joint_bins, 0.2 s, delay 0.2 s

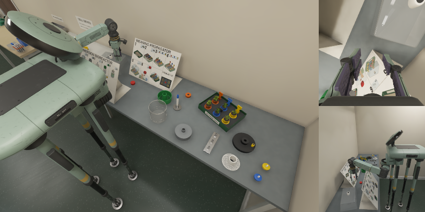R joints -86 110 74 103 67 100 38, 624 226 982, 0 0 -100, 87 49 0, 48. Torso joints 605. Base. Camera -95 -699 1736, 49 39 -78, 57 -82 -5

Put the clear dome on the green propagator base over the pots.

128 128 128 128 128 128 128 102 128 132 151 128
